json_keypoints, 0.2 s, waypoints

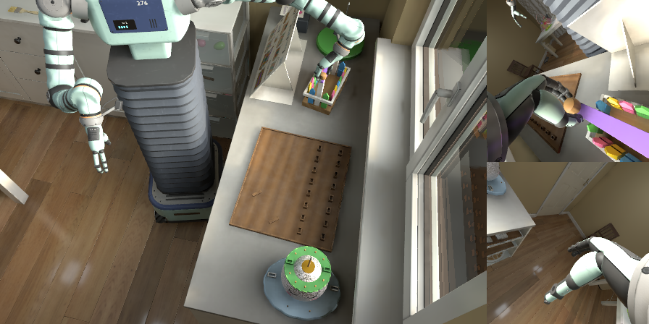R 456 -100 365, 0 0 -100, 100 0 0, 81, tips 13 -10 103, 18 89 104, 3 90 105. L 22 651 205, -1 0 -100, -52 86 0, 36, tips 13 -15 105, 17 -64 106, 3 -63 105. Base. Camera 1137 318 1405, -52 0 -85, 5 100 -3
{"right": {"points": [455.8, -99.4, 484.9, 405.3, -99.7, 365.0, 505.9, -99.7, 364.8], "thumb": [12.7, -10.4, 103.3], "index": [17.8, 89.0, 104.3], "middle": [3.4, 89.6, 105.3]}, "left": {"points": [23.3, 651.8, 324.9, 8.1, 675.1, 204.9, 36.9, 627.6, 204.9], "thumb": [13.0, -15.2, 104.9], "index": [17.5, -63.5, 105.7], "middle": [3.0, -63.3, 105.2]}, "base": [0.0, 0.0, 0.000]}

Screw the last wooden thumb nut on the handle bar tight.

{"right": {"points": [455.3, -99.5, 484.9, 404.9, -99.7, 364.9, 505.5, -99.7, 364.8], "thumb": [12.6, -10.3, 103.3]}, "left": {"points": [21.7, 649.7, 324.6, -5.5, 655.6, 204.6, 48.6, 643.3, 204.5], "thumb": [12.8, -14.8, 104.9], "index": [17.5, -63.4, 105.7], "middle": [3.0, -63.7, 105.2]}}
